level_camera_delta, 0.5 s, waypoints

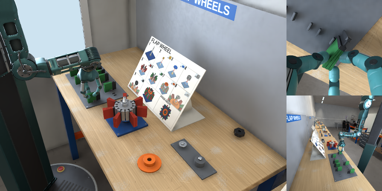R -258 714 1059, 0 100 0, 56 0 -83, 19, tips 0 -19 152, 15 8 151, -16 9 151. Base. Camera 765, 0 56 83, 100 0 0

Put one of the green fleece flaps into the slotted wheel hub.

R501488499500502500482t500511495i492494495m509494496 B500500500
